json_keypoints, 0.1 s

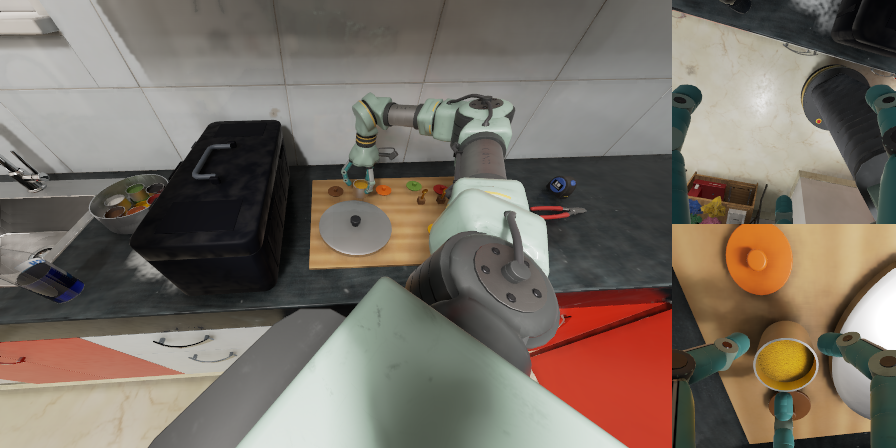R 432 -586 57, 0 0 -100, -9 100 0, 66, tips 0 -42 147, 35 20 147, -36 20 146. L 522 191 435, 0 0 -100, 0 -100 0, 142, tips 0 82 147, 71 -41 147, -71 -41 147. Base. Head -48 48. Camera 79 -61 544, 45 -50 -75, -74 -67 0
{"right": {"points": [432.3, -585.5, 176.8, 435.8, -628.5, 56.9, 428.2, -542.7, 56.8], "thumb": [0.0, -41.6, 147.0], "index": [35.4, 20.2, 146.9], "middle": [-35.6, 20.1, 146.3]}, "left": {"points": [522.3, 191.1, 555.0, 522.1, 110.1, 434.9, 522.0, 272.2, 435.1], "thumb": [0.0, 82.0, 146.6], "index": [71.1, -41.0, 146.5], "middle": [-71.1, -41.0, 146.5]}, "base": [0.0, 0.0, 0.000], "head": [-0.836, 0.837]}

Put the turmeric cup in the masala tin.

{"right": {"points": [431.4, -585.1, 173.6, 435.0, -628.2, 53.7, 427.5, -542.6, 53.5], "thumb": [0.0, -41.3, 147.0], "index": [35.5, 20.2, 146.8], "middle": [-35.4, 19.8, 146.2]}, "left": {"points": [522.0, 191.3, 555.2, 521.8, 110.3, 435.1, 521.8, 272.4, 435.2]}, "base": [0.1, 0.0, 0.000]}
